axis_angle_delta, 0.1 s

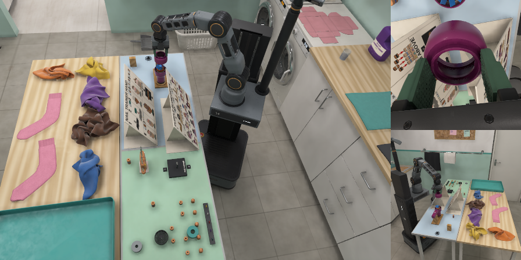R 14 -469 309, 1 -1 -100, -44 90 -1, 55. Base. Camera 1165 12 1347, -55 -10 -83, -29 96 7

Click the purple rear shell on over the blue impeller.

position: -3.3 -1.9 -4.9; rotation: 0.17 0.85 -0.49 0.4; gripper: 4.7
base: 0.0 0.0 0.0
